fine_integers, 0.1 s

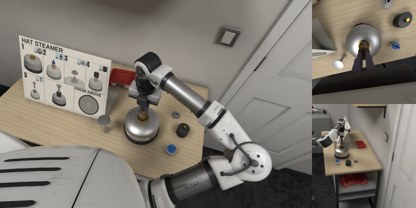R 576 97 986, 1 0 -100, 15 -99 1, 10. Base. Camera 223 -55 1548, 57 17 -81, 44 -89 12
57552,9710,98617,31277,2354,78,1035,0,0,0

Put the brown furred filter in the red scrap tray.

57880,10139,99817,31296,2081,77,0,-2,5,2
